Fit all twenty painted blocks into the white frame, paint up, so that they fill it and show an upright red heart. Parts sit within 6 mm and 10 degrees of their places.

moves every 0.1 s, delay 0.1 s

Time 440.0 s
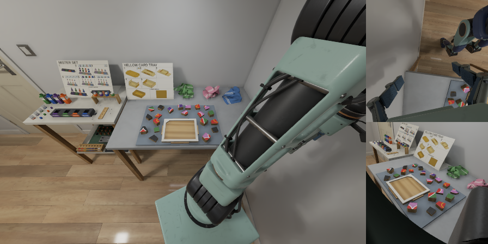C549 R622610313500600501408500460138e546507285

hold
B502501495
B507503482
B515506465
B521508450
B525509441
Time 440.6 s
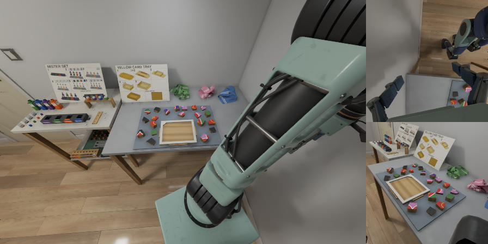C549 R622611313500600501408500460138e546507285

B528510435
B528510433
B525509439
B521508448
B515506464
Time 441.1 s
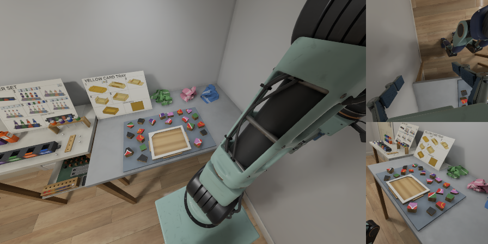C549 R622610313500600501408500460138e547507285

B508503480
hold
hold
hold
hold
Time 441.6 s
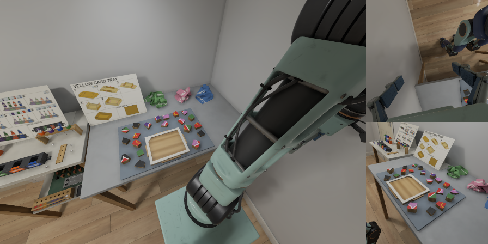C549 R622611313500600501408500460138e546507285

hold
hold
R495503503500502500497
R488506508499505500487
R476512517499511500500
R465519525500516500479
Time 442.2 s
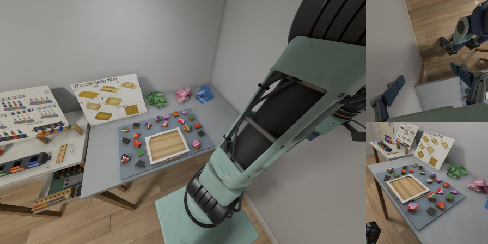C549 R618612316500600500406500465128e545507285

R459522529500518500500
R457523530500519500478
R457523530500520500500
R456524530501520500476
R456524530501520500500
